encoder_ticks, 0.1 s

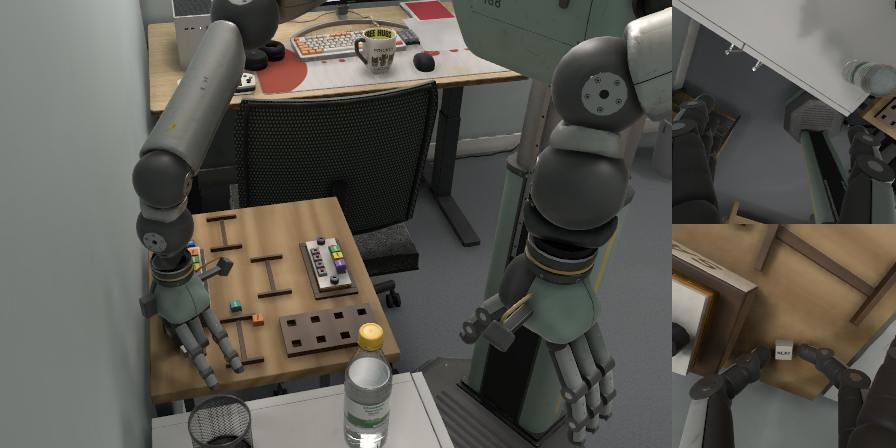R joints 75 13 -112 47 -60 6 33, 631 -179 838, 1 0 -100, -8 100 0, 26, tips 0 -23 145, 23 103 129, 0 21 147, -23 102 129. L joints -50 133 38 114 -61 15 -120, 484 309 1095, 0 0 -100, 0 -100 0, 126, tips 0 76 145, 23 -74 147, 0 -74 147, -23 -74 147. Torso joints 872. Camera 935 525 1629, -53 -60 -60, -76 65 1
2897,2201,769,2580,1363,2113,2426,26,0,-23,145,23,103,129,0,21,147,-23,102,129,1475,3564,2484,3350,1356,2222,678,126,0,76,145,23,-74,147,0,-74,147,-23,-74,147,872

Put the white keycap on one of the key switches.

2897,2201,768,2580,1363,2112,2426,26,0,-22,145,23,103,129,0,20,147,-23,102,130,1474,3564,2484,3349,1357,2223,678,126,0,76,145,23,-74,147,0,-74,147,-23,-74,147,871
